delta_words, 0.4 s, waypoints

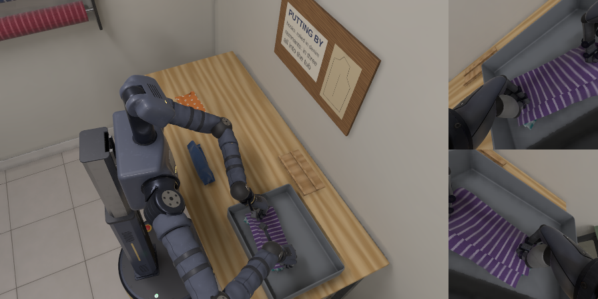R 231 1379 524, -18 98 5, 93 15 34, 0, tips 16 46 122, 22 51 126, 8 48 125, -12 47 122, -27 49 109. L 154 1376 694, -10 98 -16, -93 -15 -34, 0, tips 13 -51 120, 22 -51 125, 3 -50 125, -13 -48 121, -28 -50 109. Base. Camera 1414, 1 79 61, 100 -1 0

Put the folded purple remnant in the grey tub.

R right 7 up 2 away 2t504529484i496479490m497491495l500500500 L right 3 up 7 away 1t501506501i500500500m501501500r500497500l500497500 B500500500
